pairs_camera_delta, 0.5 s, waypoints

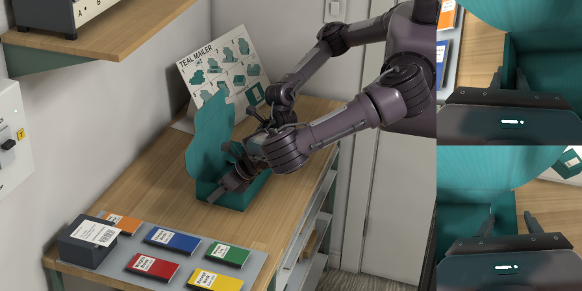R 88 14 2132, -51 43 75, 42 -64 65, 66. L -13 154 1978, -64 61 47, 42 -23 88, 26. Base. Camera 1199, -1 -85 -53

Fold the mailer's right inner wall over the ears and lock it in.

R: position x=+3 y=+12 z=+18 rotation rx=+0.2 ry=+0.1 rz=-0.3 grip=-40 | L: position x=-1 y=+11 z=+5 rotation rx=+0.5 ry=-0.7 rz=+1.4 grip=-1 | base forward=+0 left=+0 turn_left=+0.0
